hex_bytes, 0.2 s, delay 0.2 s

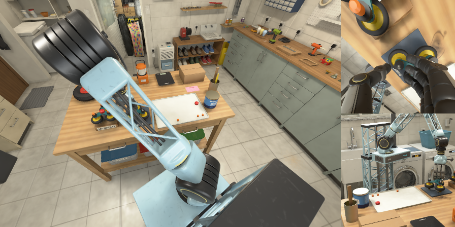R -301 706 622, 0 100 0, 43 0 90, 36, tips 0 -31 176, 30 29 178, 0 29 178, -30 29 178. Camera 1710, 0 76 65, 100 0 0

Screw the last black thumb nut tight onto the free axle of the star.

7F28027F77FB7FE35BC3A800800800800800800800800800800800800
